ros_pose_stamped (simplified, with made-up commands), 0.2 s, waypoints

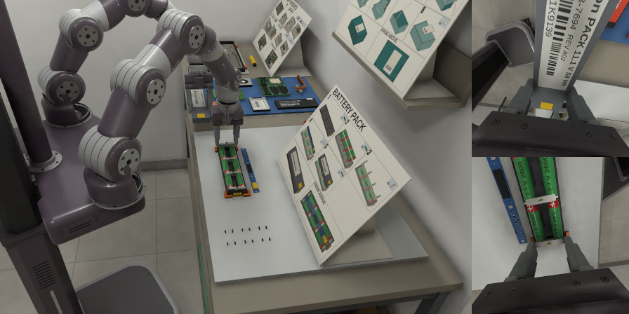R 475 -30 50, 0 0 -100, -90 43 0, 51. L 472 133 87, -15 -31 -94, 90 -43 0, 59. Base. Camera -115 -884 781, 47 64 -61, 82 -57 4
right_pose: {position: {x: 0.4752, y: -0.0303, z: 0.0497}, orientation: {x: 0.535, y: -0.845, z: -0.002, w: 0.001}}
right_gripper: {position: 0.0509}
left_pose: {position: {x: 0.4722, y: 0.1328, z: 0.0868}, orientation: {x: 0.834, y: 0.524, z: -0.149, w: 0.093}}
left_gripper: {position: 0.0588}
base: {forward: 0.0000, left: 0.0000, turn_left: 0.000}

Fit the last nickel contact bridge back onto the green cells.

right_pose: {position: {x: 0.4752, y: -0.0303, z: 0.0417}, orientation: {x: 0.535, y: -0.845, z: -0.002, w: 0.000}}
right_gripper: {position: 0.0469}
left_pose: {position: {x: 0.4721, y: 0.1324, z: 0.0869}, orientation: {x: 0.830, y: 0.530, z: -0.148, w: 0.091}}
left_gripper: {position: 0.0480}
